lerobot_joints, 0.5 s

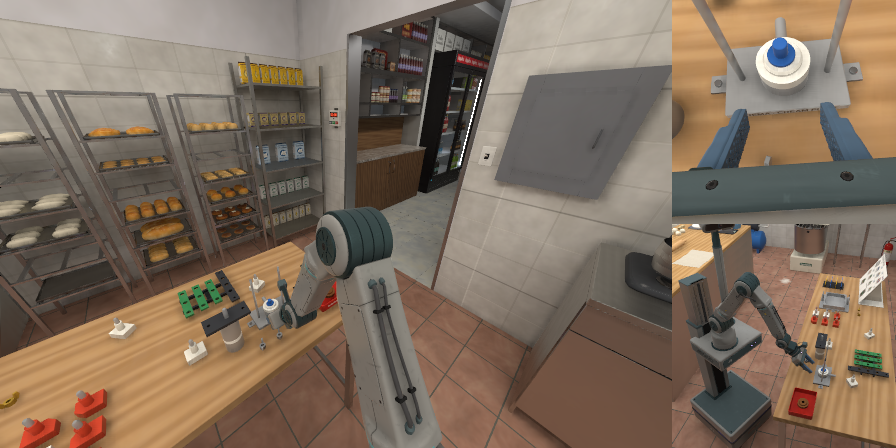R joints -3 31 14 126 -8 -22 -5, 590 167 57, 65 31 -69, 42 -91 -1, 62. Torso joints 497. Base. Camera 11 124 697, 85 -24 -46, -27 -96 0
{"j1.pos": -2.9, "j2.pos": 30.9, "j3.pos": 13.5, "j4.pos": 126.4, "j5.pos": -7.5, "j6.pos": -22.1, "j7.pos": -4.8, "grip.pos": 56, "t1.pos": 497.2, "forward.pos": 0.0, "left.pos": 0.0, "turn_left.pos": 0.0}

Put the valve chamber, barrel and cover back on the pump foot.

{"j1.pos": -17.1, "j2.pos": 31.2, "j3.pos": 11.4, "j4.pos": 134.1, "j5.pos": 8.0, "j6.pos": -37.3, "j7.pos": -9.4, "grip.pos": 69, "t1.pos": 497.2, "forward.pos": 0.0, "left.pos": 0.0, "turn_left.pos": 0.0}
